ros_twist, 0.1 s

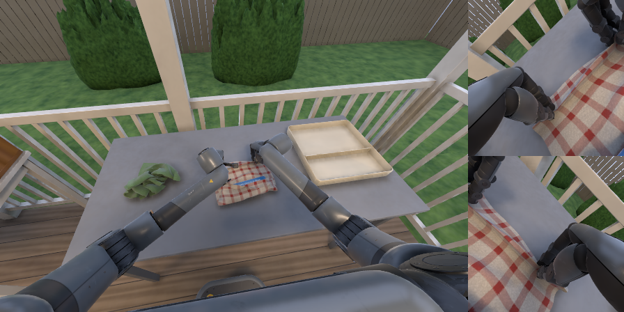R 630 -188 828, 1 1 -100, 95 30 1, 0, tips 16 36 124, 24 50 125, 6 52 126, -13 48 121. L 604 -13 830, 2 -1 -100, -99 13 -2, 0, tips 16 -41 125, 24 -52 125, 6 -54 125, -13 -48 121. Base. Head -8 50. Camera 127 -11 1476, 64 -9 -77, -14 -99 0

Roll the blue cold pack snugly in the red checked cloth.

right_twist: {linear: {x: 0.000, y: 0.000, z: 0.000}, angular: {x: 0.00, y: 0.00, z: 0.00}}
right_gripper: {position: 0.000}
right_thumb: {thumb_x: 0.000, thumb_y: 0.000, thumb_z: 0.000}
right_index: {index_x: 0.000, index_y: 0.000, index_z: 0.000}
right_middle: {middle_x: 0.000, middle_y: 0.000, middle_z: 0.000}
right_ring: {ring_x: 0.000, ring_y: 0.000, ring_z: 0.000}
left_twist: {linear: {x: 0.000, y: 0.000, z: 0.000}, angular: {x: 0.00, y: 0.00, z: 0.00}}
left_gripper: {position: 0.000}
left_thumb: {thumb_x: 0.030, thumb_y: -0.130, thumb_z: -0.101}
left_index: {index_x: -0.010, index_y: 0.085, index_z: -0.051}
left_middle: {middle_x: 0.000, middle_y: 0.045, middle_z: -0.021}
left_ring: {ring_x: 0.000, ring_y: 0.000, ring_z: 0.000}
cmd_vel: {linear: {x: 0.000, y: 0.000}, angular: {z: 0.00}}
head: {pan: 0.00, tilt: 0.00}
